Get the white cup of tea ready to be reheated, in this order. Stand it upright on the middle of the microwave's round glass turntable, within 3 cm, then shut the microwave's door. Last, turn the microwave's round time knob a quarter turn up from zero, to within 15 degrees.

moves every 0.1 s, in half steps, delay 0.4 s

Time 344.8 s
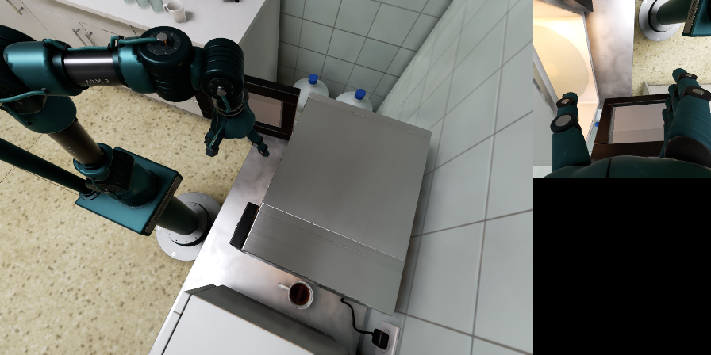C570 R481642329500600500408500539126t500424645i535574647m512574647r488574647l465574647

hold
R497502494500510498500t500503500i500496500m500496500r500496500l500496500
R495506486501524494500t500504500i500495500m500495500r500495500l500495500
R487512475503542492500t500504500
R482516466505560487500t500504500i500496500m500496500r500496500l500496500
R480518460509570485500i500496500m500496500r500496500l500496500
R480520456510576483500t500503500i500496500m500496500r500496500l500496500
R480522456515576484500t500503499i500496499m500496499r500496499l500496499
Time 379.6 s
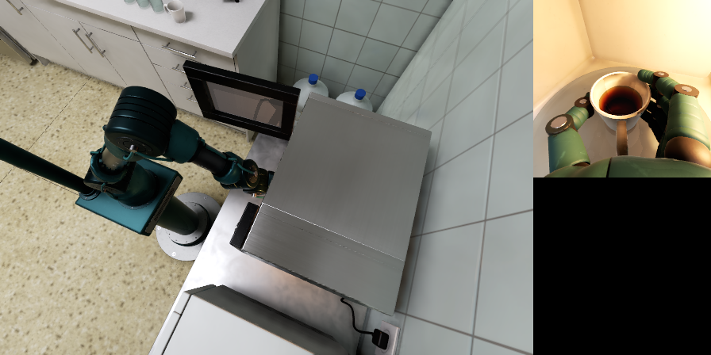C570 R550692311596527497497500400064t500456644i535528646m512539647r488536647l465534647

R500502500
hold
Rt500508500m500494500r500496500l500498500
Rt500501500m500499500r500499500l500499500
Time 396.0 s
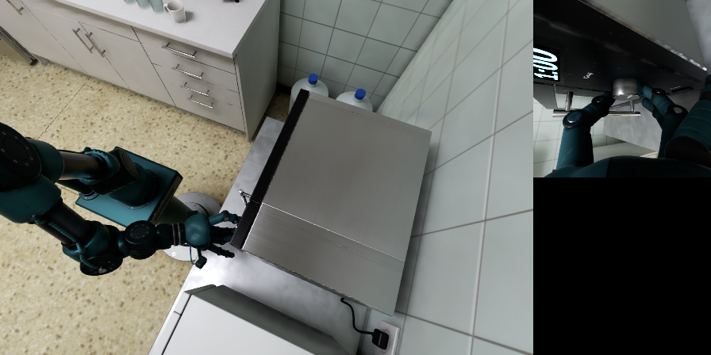C570 R477677280591535522479585451036t500481645i535603628m512532648r488538647l465574647

R499506486506500495500t500527484
R499506486513500493500t500526484
R497508486523502490500
R497508486527502487500
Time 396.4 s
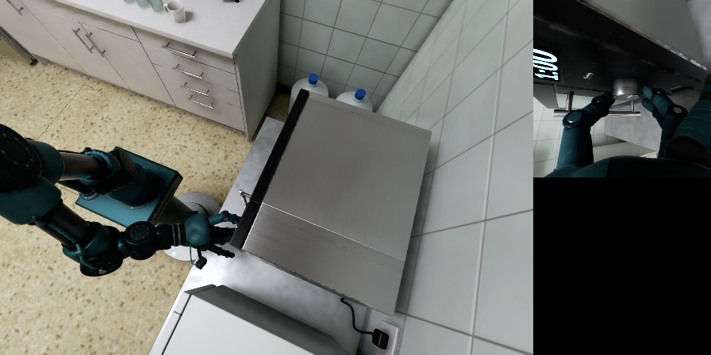C570 R477677280591535522479585451036t500481645i535603628m512532648r488538647l465574647

R497508486525500487500t500527485
R497508486517500490500t500528486
R499508488509500493500t500527487
Rt500526488
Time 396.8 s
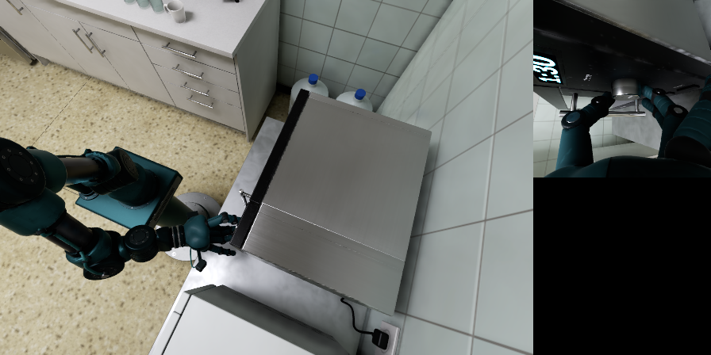C570 R477677280593527526484592464036t500480644i535603628m512532648r488538647l465574647

Rt500525490
hold
Rt500524491
R499508488t500490499m500510500r500503500
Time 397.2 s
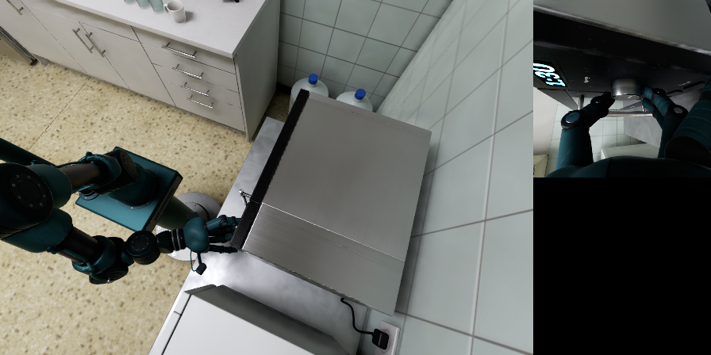C570 R477677280594521528487595471036t500480644i535603628m512531648r488538647l465574647

Rt500482499m500515500
Rt500483499m500516500r500503500
Rt500482498m500518500
Rt500481498m500517499
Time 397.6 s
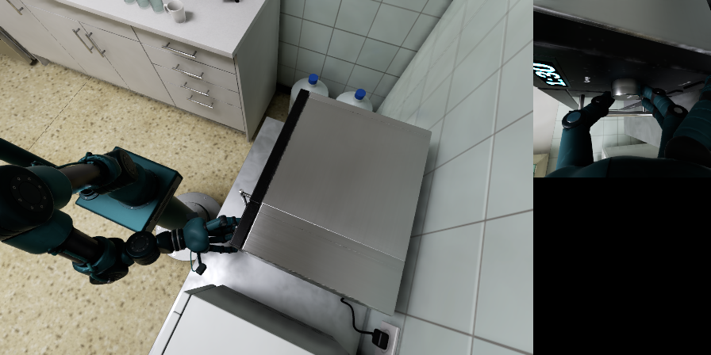C570 R477677280594521528488595471038t500479645i535603628m512532648r488538647l465574647

Rt500490500m500512500
Rt500496500m500503500
Rt500501501m500493501
hold
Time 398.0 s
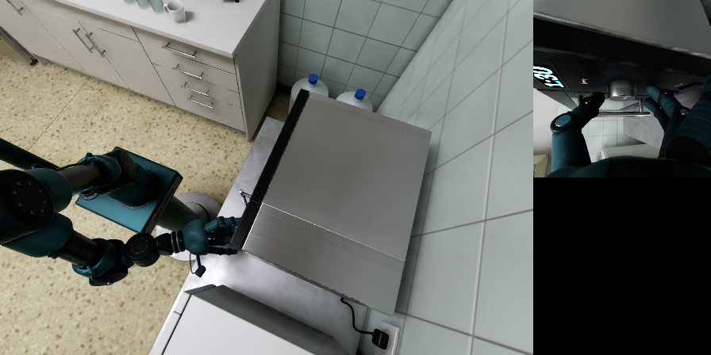C570 R477678278594521528487595471066t500460644i535603628m512548647r488540647l465574647

hold
hold
R488494503498496500500m500494501
R473490507496492504500
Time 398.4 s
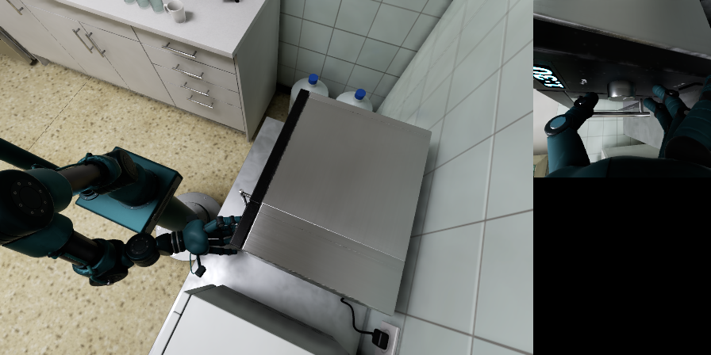C570 R477678278594521528487595471071t500456644i535603628m512550647r488541647l465574647

R453482515491486509500
R442476520487482513500
R434468527484480518500
R431464531482478520500
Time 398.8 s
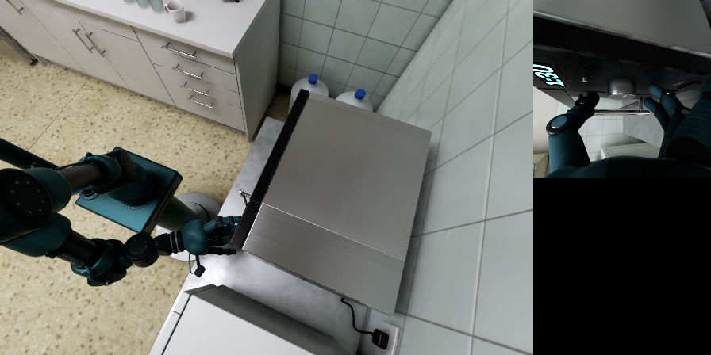C570 R474677279593522530487595470068t500457644i535603628m512545648r488541647l465574647

R433464531482478520500
R440468526484480518500
R454476521487486513500
R467484515491490509500
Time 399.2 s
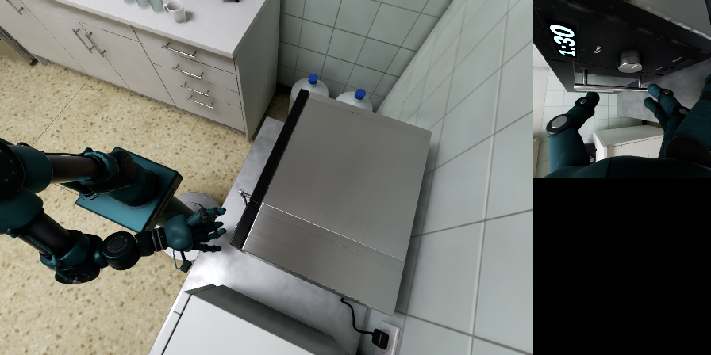C570 R461672284585536538481589458067t500457644i535603628m512544648r488541647l465574647

R485490508
R494496503498496502500
hold
hold
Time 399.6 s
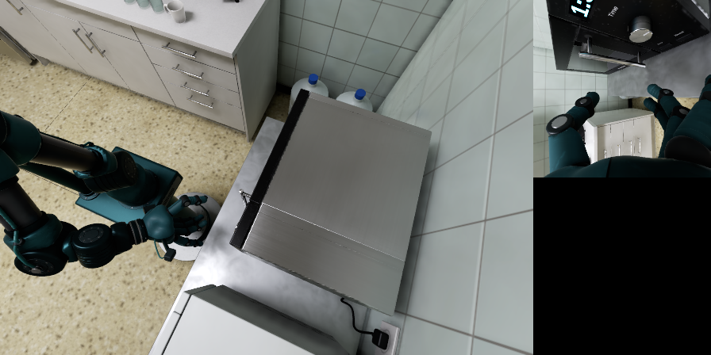C570 R451667288577547542478583448067t500457644i535603628m512544648r488541647l465574647

hold
hold
hold
hold
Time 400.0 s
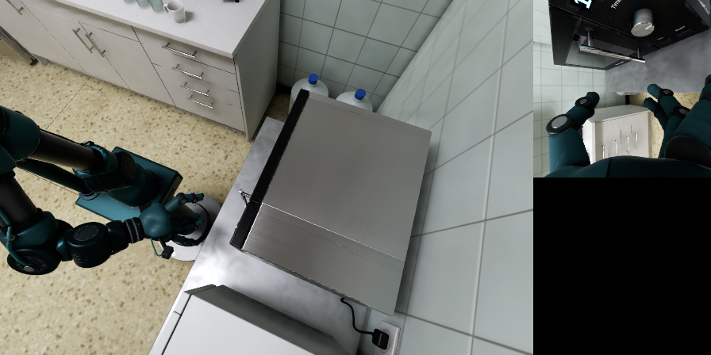C570 R450666289576549543478582447067t500457644i535603628m512544648r488541647l465574647

hold
hold
hold
hold
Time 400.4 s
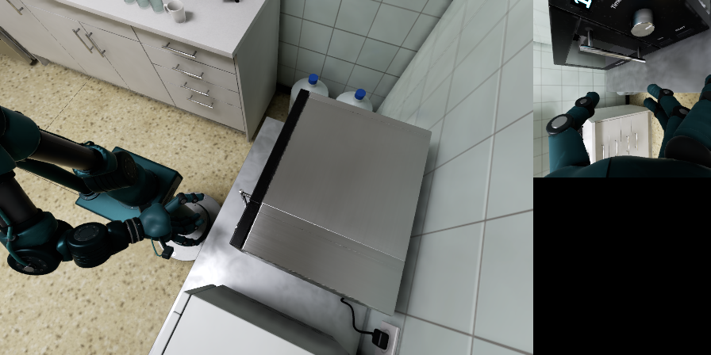C570 R450666289576549543478582447067t500457644i535603628m512544648r488541647l465574647

hold
hold
hold
hold
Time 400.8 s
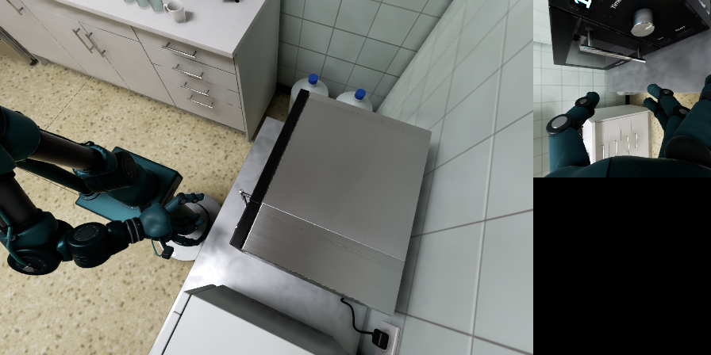C570 R450666289576549543478582447067t500457644i535603628m512544648r488541647l465574647

done
